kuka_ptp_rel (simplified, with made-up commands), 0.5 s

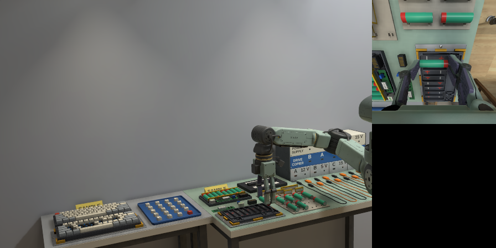R joints 34 96 -75 115 -78 101 -172, 617 172 858, 0 0 -100, -97 26 0, 64. Torso joints 561. Camera -548 1328 1453, 81 -56 -18, -58 -82 -6

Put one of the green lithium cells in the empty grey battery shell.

PTP_REL {A1 0.49, A2 -1.20, A3 -1.63, A4 0.99, A5 -1.66, A6 -1.07, A7 0.01}
GRIP(59.6)
